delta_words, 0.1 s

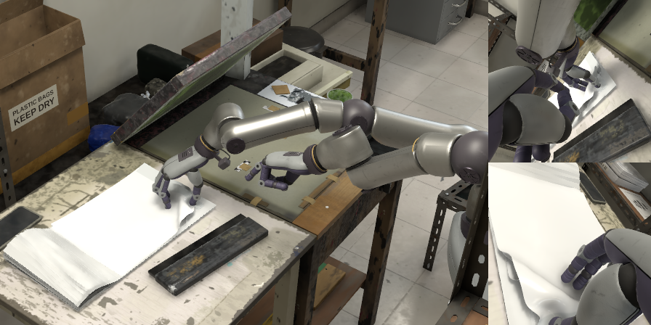R -112 1293 1557, 0 100 -3, -99 -1 -11, 45, tips 16 21 137, 25 82 138, 5 83 138, -15 83 134. L 102 1154 1417, -31 95 -10, 78 19 -59, 0, tips 36 -86 104, 29 -124 132, 6 -27 83, -11 -25 77. Camera 1321, 2 60 80, 100 -4 0

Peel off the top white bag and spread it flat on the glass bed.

R right 6 down 5 away 1 tipaway 0 open 1t500499500i500500500m500500500r500499500 L left 27 down 38 away 19 tipnear 2 cw 2 tipleft 3t501500500i500500501m500500500r500500500
